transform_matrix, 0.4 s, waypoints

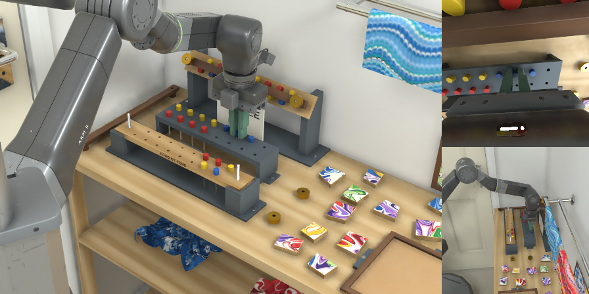R 413 -584 71, 0 0 -100, -90 -43 0, 11. Camera -747 37 944, 73 -37 -57, -44 -90 1
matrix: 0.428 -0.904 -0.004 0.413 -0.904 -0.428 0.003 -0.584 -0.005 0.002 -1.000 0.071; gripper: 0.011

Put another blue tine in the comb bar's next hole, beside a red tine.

matrix: 0.428 -0.904 -0.004 0.411 -0.904 -0.428 0.003 -0.579 -0.005 0.002 -1.000 0.142; gripper: 0.000
